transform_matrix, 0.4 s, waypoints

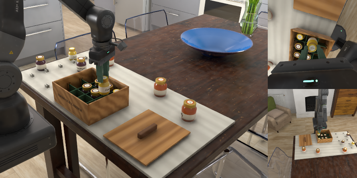R 409 -78 172, 0 0 -100, -93 -37 0, 31. Base. Camera -188 -888 697, 59 63 -50, 74 -67 2
matrix: 0.375 -0.927 0.002 0.409 -0.927 -0.375 0.003 -0.078 -0.002 -0.003 -1.000 0.172; gripper: 0.031
base: 0.000 0.000 0.000

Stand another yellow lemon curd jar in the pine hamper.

matrix: 0.375 -0.927 0.002 0.408 -0.927 -0.375 0.004 -0.077 -0.003 -0.003 -1.000 0.121; gripper: 0.021
